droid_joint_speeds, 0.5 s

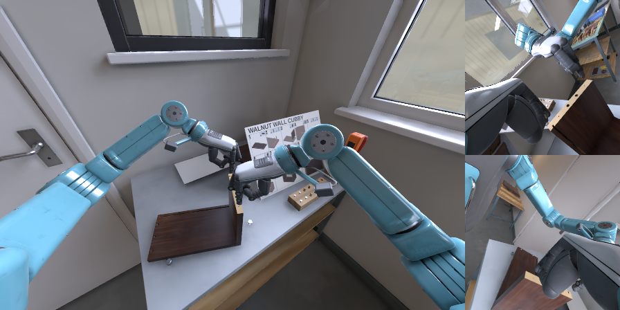R joints 75 9 -53 92 95 -78 -31, 423 91 989, -14 24 -96, -24 93 27, 0, tips 21 44 80, 17 48 124, 6 44 75. L joints 71 45 -43 96 104 -74 -34, 525 152 988, 0 -28 -96, -24 93 -27, 0, tips 21 -44 80, 17 -47 124, 6 -43 74. Torso joints 235. Base. Head 19 36. Camera 181 29 1305, 77 27 -58, 33 -95 0

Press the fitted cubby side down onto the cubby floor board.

[-0.04, 0.01, -0.02, 0.00, -0.02, 0.02, -0.03, 1.00, 0.000, 0.000, 0.000, 0.000, 0.000, 0.000, 0.000, 0.000, 0.000, -0.02, 0.02, -0.05, 0.00, 0.01, 0.06, -0.04, 1.00, 0.000, 0.000, 0.000, 0.000, 0.000, 0.000, 0.000, 0.000, 0.000, 0.002, 0.000, 0.000, 0.000, 0.00, 0.00]
